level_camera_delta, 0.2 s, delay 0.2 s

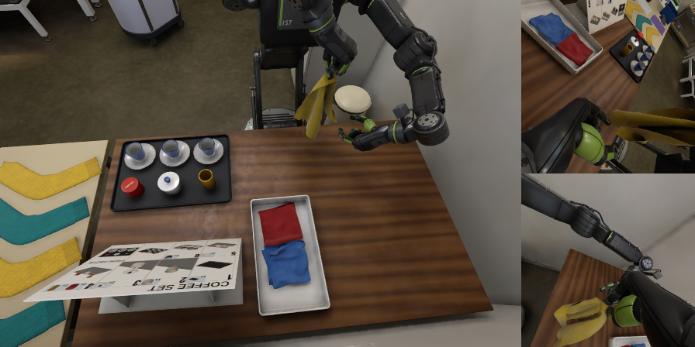R 199 456 533, 0 100 -1, 96 0 -28, 0, tips 6 45 122, 18 45 123, 6 45 63, -10 43 56, -22 41 51. L 277 592 465, -34 39 86, 59 -62 52, 21, tips 15 -22 124, 16 -72 126, 6 -43 75, -10 -40 66, -21 -39 60. Base. Camera 802, 1 90 44, 100 -1 0

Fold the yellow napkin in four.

R500500500t511513495i502487493m500500500r500500500l500500500 L494502514508494496499t500500500i500500500m500499500r500500500l500500500 B500500500
